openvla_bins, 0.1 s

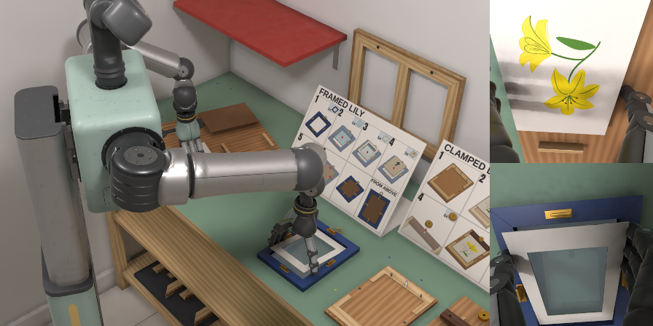R 134 250 1990, -15 85 51, -67 -47 58, 126, tips 0 -78 144, 23 67 147, 0 67 147, -23 67 147. L -184 -23 2372, 1 80 59, -37 -55 75, 126, tips 0 67 145, 23 -92 137, 0 -92 137, -23 -92 137. Base. Camera 1443, -1 -80 -61

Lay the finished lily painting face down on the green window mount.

129 128 129 128 128 128 226 128 128 128 128 128 128 128 128 128 128 128 128 128 128 128 128 128 128 255 128 130 127 128 128 128 128 128 128 128 128 128 128 128 128
